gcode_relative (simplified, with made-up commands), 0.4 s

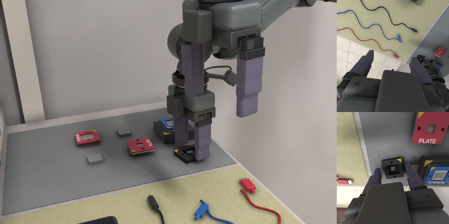R 396 -65 23, 0 0 -100, 20 -98 0, 63. L 442 145 207, 0 0 -100, 27 -96 0, 94. Camera 664 589 385, -30 -88 -38, -94 33 -4

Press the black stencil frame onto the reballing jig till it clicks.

T1 G91 G1 X-0.2 Y-0.2 Z-5.9
